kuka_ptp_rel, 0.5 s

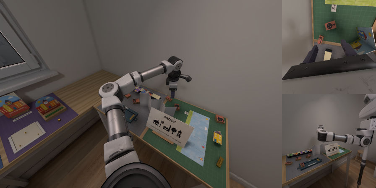R joints -19 95 79 92 85 87 38, 741 -293 166, 9 -22 -97, -92 36 -17, 76. Torso joints 590. Base. Camera 254 -10 589, 75 -9 -65, -11 -99 0

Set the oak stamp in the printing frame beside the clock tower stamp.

PTP_REL {A1 4.11, A2 -9.36, A3 3.72, A4 -6.72, A5 -1.75, A6 -5.32, A7 1.63}
